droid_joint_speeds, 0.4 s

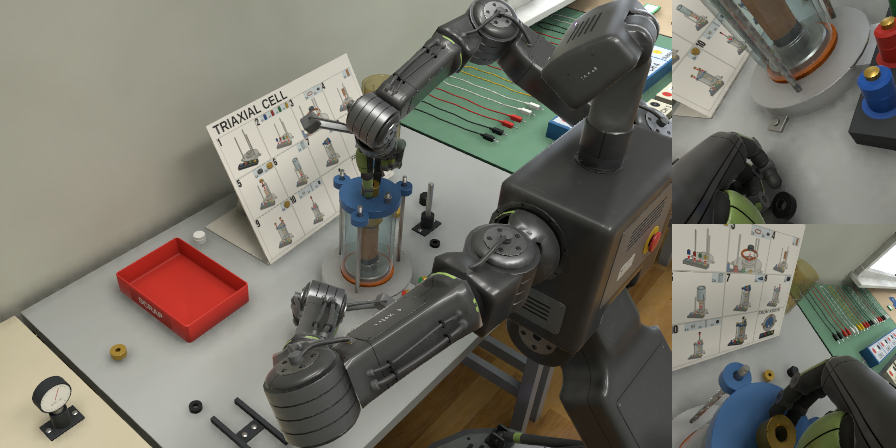R joints 119 -13 -99 86 102 -111 150, 379 77 222, 0 -2 -100, 52 -85 1, 24, tips 15 26 124, 24 65 126, 6 65 125, -10 43 56, -22 42 51. L joints 95 86 -127 134 52 -32 23, 325 254 -4, 0 -1 -100, -76 64 0, 18, tips 17 -24 106, 17 -71 108, 6 -43 74, -10 -40 66, -21 -39 60. Torso joints 363. Base. Camera -288 909 965, 53 -59 -62, -74 -67 1

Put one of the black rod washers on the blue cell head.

[0.00, 0.00, 0.00, 0.00, 0.00, 0.00, 0.00, 0.91, -0.003, -0.011, 0.004, 0.000, 0.007, 0.001, 0.002, 0.004, 0.002, 0.000, 0.000, 0.000, 0.000, 0.000, 0.000, 0.00, 0.00, 0.00, 0.00, 0.01, 0.00, 0.00, 0.85, 0.000, -0.010, 0.000, 0.000, 0.014, 0.000, 0.000, 0.000, 0.000, 0.000, 0.000, 0.000, 0.000, 0.000, 0.000, -0.001, 0.000, 0.000, 0.000]
